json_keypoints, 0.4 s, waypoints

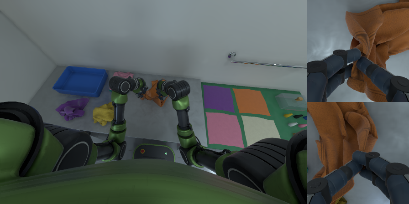R 460 -7 199, 19 12 -97, -70 -68 -22, 0, tips 0 -2 146, 12 2 147, -12 8 147. L 468 107 190, 19 -12 -97, 68 -70 22, 0, tips 0 6 147, 12 -5 147, -12 -6 147. Base. Head 5 62. Camera 97 6 784, 47 4 -88, 9 -100 0
{"right": {"points": [436.5, -20.4, 315.5, 466.8, 0.2, 200.8, 452.7, -13.3, 196.4], "thumb": [0.0, -2.5, 145.9], "index": [11.5, 1.5, 147.1], "middle": [-11.5, 7.8, 147.3]}, "left": {"points": [445.3, 122.1, 307.3, 475.2, 100.3, 192.7, 461.6, 114.3, 188.2], "thumb": [0.0, 6.1, 146.6], "index": [11.5, -4.8, 147.5], "middle": [-11.5, -6.5, 147.1]}, "base": [0.0, 0.0, 0.000], "head": [0.089, 1.083]}

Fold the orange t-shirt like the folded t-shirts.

{"right": {"points": [391.5, -22.2, 262.4, 413.0, -2.0, 145.7, 398.8, -15.8, 142.4], "thumb": [0.0, 12.1, 138.3], "index": [11.5, -9.9, 141.0], "middle": [-11.5, -4.3, 141.9]}, "left": {"points": [406.4, 119.4, 259.9, 427.2, 98.3, 143.2, 413.6, 112.5, 139.9], "thumb": [0.0, -10.7, 138.2], "index": [11.5, 8.4, 141.1], "middle": [-11.5, 5.0, 141.8]}, "base": [-0.1, -0.2, 0.000]}
